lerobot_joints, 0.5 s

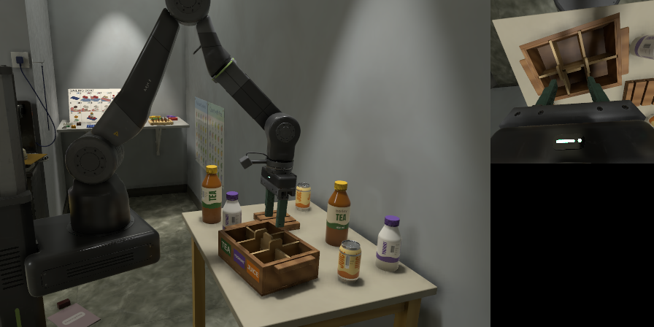R joints 29 39 96 -1 48 -13, 415 -274 142, -5 2 -100, 27 96 0, 59. Torso joints 468. Base. Camera -189 -984 525, 56 79 -25, 82 -58 2
{"j1.pos": 29.0, "j2.pos": 39.0, "j3.pos": 95.7, "j4.pos": -0.7, "j5.pos": 48.0, "j6.pos": -12.7, "grip.pos": 54, "t1.pos": 468.2, "forward.pos": 0.0, "left.pos": 0.0, "turn_left.pos": 0.0}

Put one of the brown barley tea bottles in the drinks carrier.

{"j1.pos": 22.3, "j2.pos": 35.0, "j3.pos": 96.5, "j4.pos": 7.2, "j5.pos": 59.9, "j6.pos": 24.7, "grip.pos": 54, "t1.pos": 468.2, "forward.pos": 0.0, "left.pos": 0.0, "turn_left.pos": 0.0}
